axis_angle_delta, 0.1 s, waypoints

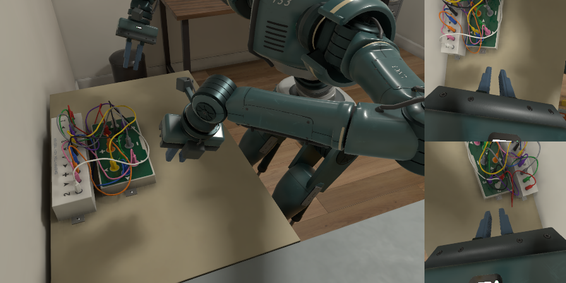R 440 -212 164, 39 39 -84, 92 -12 37, 18. L 424 213 159, 24 -44 -86, -95 9 -31, 18. Base. Camera 540 736 634, -27 -72 -64, -94 35 -1

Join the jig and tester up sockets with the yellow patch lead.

right position: -2.7 -2.9 -0.5; rotation: -0.49 -0.05 0.87 10.9
left position: -1.6 2.2 0.0; rotation: 0.43 -0.17 -0.89 9.1
base: 0.0 0.0 0.0
